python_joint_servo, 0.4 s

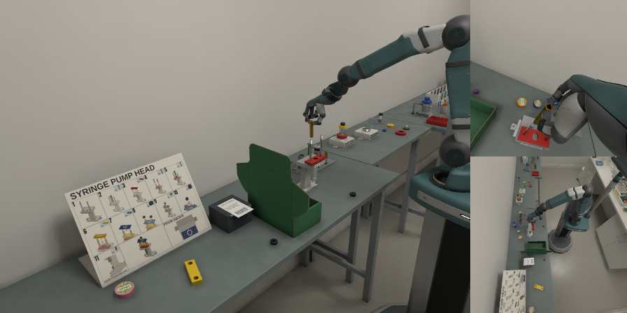R joints 74 4 117 20 21, 226 -482 309, 23 -1 -97, -1 -100 0, 3, tips 18 34 106, 18 58 108, 6 45 63. Torso joints 638. Base. Camera 1136 545 763, -44 -81 -39, -87 50 -4
arm.servo_j([1.290, 0.064, 2.046, 0.349, 0.367])
arm.gripper.move(0.003)
arm.move_thumb(0.018, 0.034, 0.106)
arm.move_index(0.018, 0.058, 0.108)
arm.move_middle(0.006, 0.045, 0.063)
torso.move(0.638)
base.move(0.000, 0.000, 0.000)

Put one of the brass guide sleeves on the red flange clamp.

arm.servo_j([1.294, 0.055, 2.086, 0.284, 0.412])
arm.gripper.move(0.000)
arm.move_thumb(0.018, 0.039, 0.103)
arm.move_index(0.020, 0.050, 0.104)
